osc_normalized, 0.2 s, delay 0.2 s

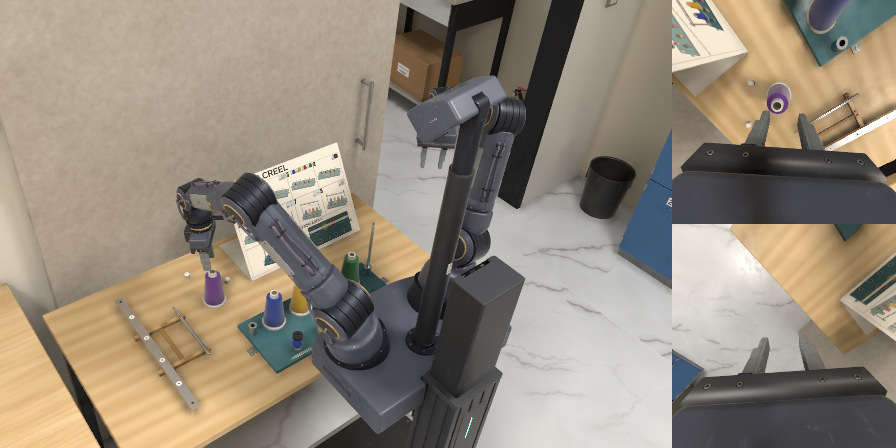R 388 -411 281, 0 0 -100, 64 77 0, 43. L 502 304 171, -6 -8 -99, -76 64 0, 40. Base. Camera -703 925 1436, 57 -51 -64, -62 -78 7

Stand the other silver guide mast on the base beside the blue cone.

[0.000, 0.000, 0.000, 0.000, 0.000, 0.000, 0.23, -0.045, 0.134, -0.035, -0.065, 0.099, -0.190, 0.28, 0.000, 0.000, 0.000]
